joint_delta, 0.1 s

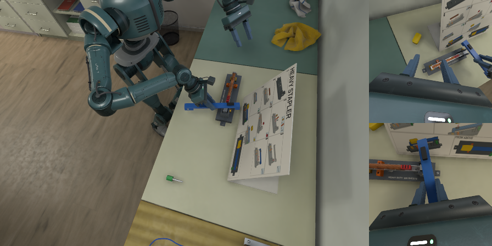R joints 76 45 -85 108 -125 64 32, 541 -137 105, 52 20 -83, 55 -82 14, 24. L joints 76 43 -61 116 -122 87 50, 522 136 237, 60 -16 -78, -26 -97 1, 54. Torso joints 366. Base. Camera 802 -548 851, -36 32 -88, 80 60 -11

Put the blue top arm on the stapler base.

R507484498468574442330488 B500500500
